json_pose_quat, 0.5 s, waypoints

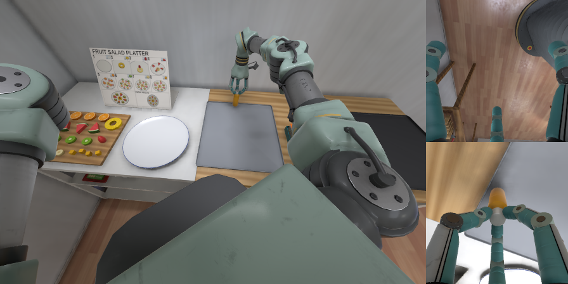R 606 -510 114, 0 0 -100, -80 61 0, 16, tips 0 -16 147, 15 9 146, -13 8 147. L 300 378 273, 0 0 -100, 0 -100 0, 142, tips 0 82 147, 71 -41 147, -71 -41 147. Base. Head -31 54. Camera 90 -40 590, 49 -30 -82, -52 -85 0
{"right": {"position": [0.606, -0.510, 0.114], "rotation": [0.000, 0.444, -0.896, 0.000], "gripper": 0.016, "thumb": [0.000, -0.016, 0.147], "index": [0.015, 0.009, 0.146], "middle": [-0.013, 0.008, 0.147]}, "left": {"position": [0.300, 0.378, 0.273], "rotation": [0.000, -1.000, 0.000, 0.001], "gripper": 0.142, "thumb": [0.000, 0.082, 0.147], "index": [0.071, -0.041, 0.147], "middle": [-0.071, -0.041, 0.147]}, "base": [0.000, 0.000, 0.000], "head": [-0.546, 0.948]}

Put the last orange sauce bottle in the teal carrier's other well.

{"right": {"position": [0.518, -0.556, 0.154], "rotation": [0.001, 0.444, -0.896, 0.000], "gripper": 0.001, "thumb": [0.000, 0.005, 0.134], "index": [-0.009, -0.005, 0.129], "middle": [0.013, -0.008, 0.128]}, "left": {"position": [0.299, 0.378, 0.274]}}
